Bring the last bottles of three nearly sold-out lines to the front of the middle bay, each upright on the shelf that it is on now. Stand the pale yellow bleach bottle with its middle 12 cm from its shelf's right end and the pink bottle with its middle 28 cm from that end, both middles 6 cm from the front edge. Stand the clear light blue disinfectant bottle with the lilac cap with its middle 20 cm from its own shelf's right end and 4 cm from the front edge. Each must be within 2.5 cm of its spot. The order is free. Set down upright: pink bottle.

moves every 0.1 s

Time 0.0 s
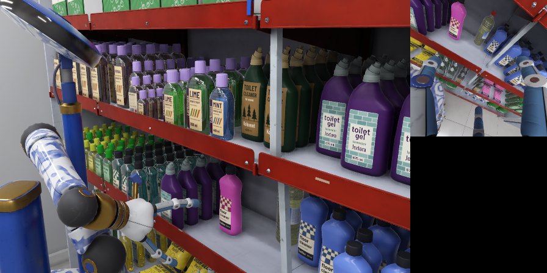C516 R478614457565548559567500426142t500418647i571541647m429541647e394570487

hold
Rt500506500i495497500m505497500
Rt500512500i490494500m510494500
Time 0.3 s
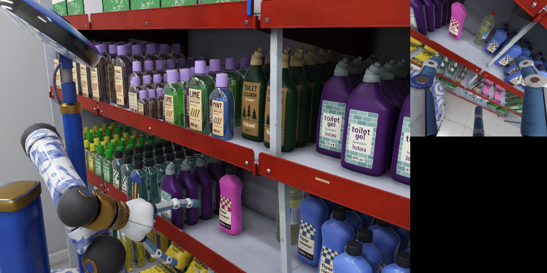C516 R478614457565548559567500426141t500421647i568539647m432539647e394570487

R500499500i490494500m510494500
Rt500509499i491495499m509495499
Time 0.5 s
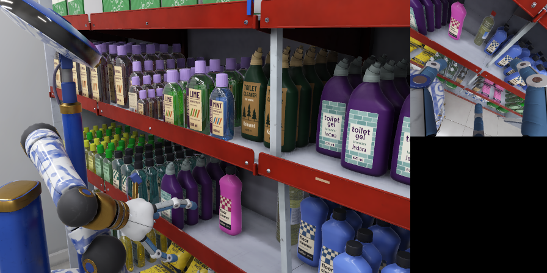C516 R478613457565548559567500426125t500430647i561535647m439535647e394570487

Rt500506500i491495500m509495500
Rt500506500i490495500m510495500
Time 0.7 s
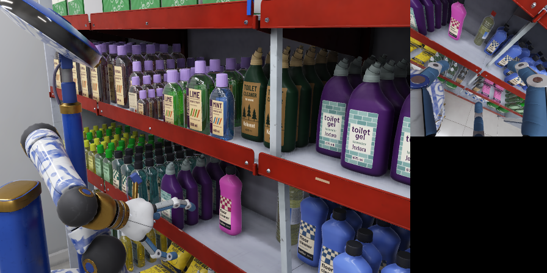C516 R478613457565548559567500426114t500433647i556532647m444532647e394570487

Rt500506500i490494500m510494500
Rt500507500i490494500m510494500
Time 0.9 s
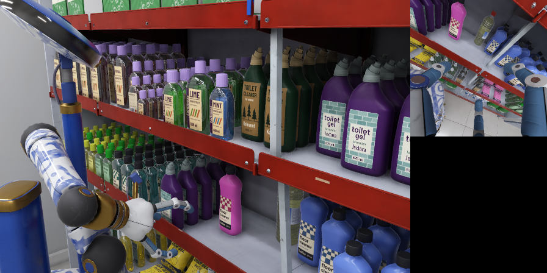C516 R478613457565548559567500426102t500437647i550529647m450529647e394570487

Rt500507500i490494500m510494500
Rt500508500i490494500m510494500
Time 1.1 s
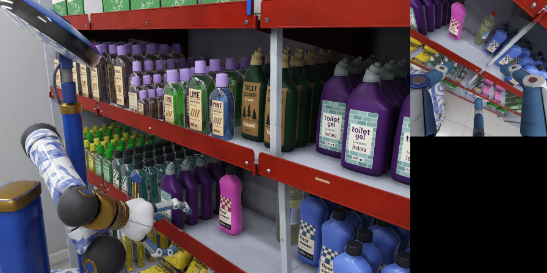C516 R478613457565548559567500426091t500442647i544525647m456525647e394570487

Rt500508500i496498500m504498500
Rt500509500i496498500m504498500
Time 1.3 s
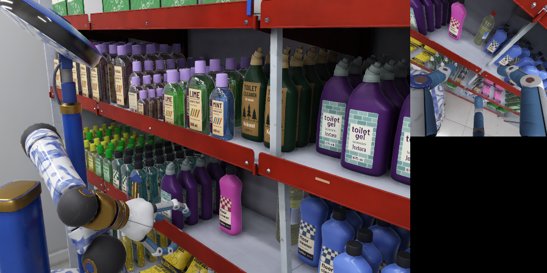C516 R478613457565548559567500426082t500447647i541523647m459523647e394570487

Rt500509500
Rt500504500i499499500m501499500
